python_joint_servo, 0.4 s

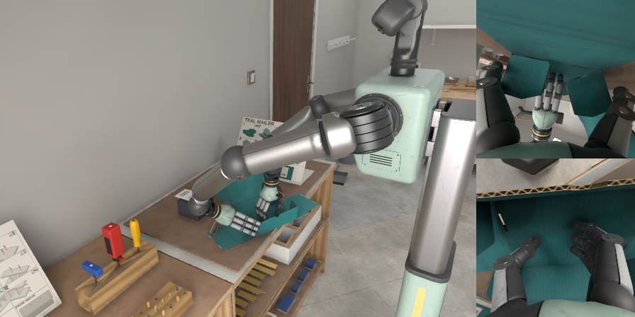R joints 72 12 -106 81 -67 -15 89, 482 -31 850, 1 1 -100, 36 93 1, 50, tips 0 -34 145, 23 33 147, 0 33 147, -23 33 147. L joints 71 20 -124 47 -27 64 -57, 537 90 867, -35 -73 -59, 93 -35 -12, 126, tips 0 100 128, 23 -86 141, 0 -93 137, -23 -102 130. Torso joints 869. Base. Camera -132 1039 1654, 54 -74 -40, -82 -58 -3
right.servo_j([1.257, 0.216, -1.847, 1.416, -1.172, -0.261, 1.556])
right.gripper.move(0.050)
right.move_thumb(0.000, -0.034, 0.145)
right.move_index(0.023, 0.033, 0.147)
right.move_middle(0.000, 0.033, 0.147)
right.move_ring(-0.023, 0.033, 0.147)
left.servo_j([1.233, 0.353, -2.164, 0.812, -0.467, 1.113, -0.989])
left.gripper.move(0.126)
left.move_thumb(0.000, 0.100, 0.128)
left.move_index(0.023, -0.086, 0.141)
left.move_middle(0.000, -0.093, 0.137)
left.move_ring(-0.023, -0.102, 0.130)
torso.move(0.869)
base.move(0.000, 0.000, 0.000)

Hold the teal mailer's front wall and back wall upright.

right.servo_j([1.236, 0.219, -1.863, 1.403, -1.135, -0.278, 1.535])
right.gripper.move(0.052)
right.move_thumb(0.000, -0.036, 0.146)
right.move_index(0.023, 0.041, 0.148)
right.move_middle(0.000, 0.033, 0.146)
right.move_ring(-0.023, 0.032, 0.147)
left.servo_j([1.232, 0.349, -2.165, 0.804, -0.467, 1.117, -0.987])
left.move_thumb(0.000, 0.070, 0.147)
left.move_index(0.023, -0.086, 0.142)
left.move_middle(0.000, -0.082, 0.143)
left.move_ring(-0.023, -0.102, 0.129)
torso.move(0.867)
